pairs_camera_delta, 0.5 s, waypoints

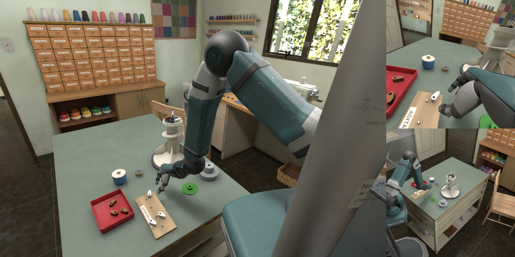R -140 234 789, -46 84 28, -31 -45 84, 22, tips 15 21 124, 15 73 126, 6 43 74. Base. Camera 635, 2 -89 -46

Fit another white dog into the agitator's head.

position x=+1 y=-3 z=+10 rotation rx=-3.3 ry=+2.5 rz=+25.4 grip=+1 thumb thumb_x=+0 thumb_y=+0 thumb_z=+0 index index_x=+1 index_y=+1 index_z=+0 middle middle_x=+0 middle_y=+0 middle_z=+0 | base forward=+0 left=+0 turn_left=+0.0
